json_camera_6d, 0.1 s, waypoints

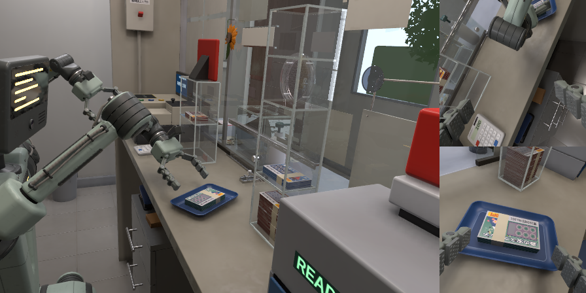R -80 107 978, 63 71 -31, -60 19 -78, 116. L -346 -103 1111, 70 69 17, -43 60 -67, 116. Camera 445, 6 -95 -29
{"right": {"position": [-0.080, 0.107, 0.978], "rotation": [0.496, -0.675, -0.546, -0.602, 0.187, -0.777], "gripper": 0.116}, "left": {"position": [-0.346, -0.103, 1.111], "rotation": [0.569, -0.394, -0.722, -0.434, 0.602, -0.670], "gripper": 0.116}}

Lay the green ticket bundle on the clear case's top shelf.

{"right": {"position": [-0.078, 0.116, 0.981], "rotation": [0.499, -0.667, -0.554, -0.602, 0.193, -0.775], "gripper": 0.116}, "left": {"position": [-0.346, -0.103, 1.110], "rotation": [0.567, -0.395, -0.723, -0.434, 0.602, -0.670], "gripper": 0.116}}
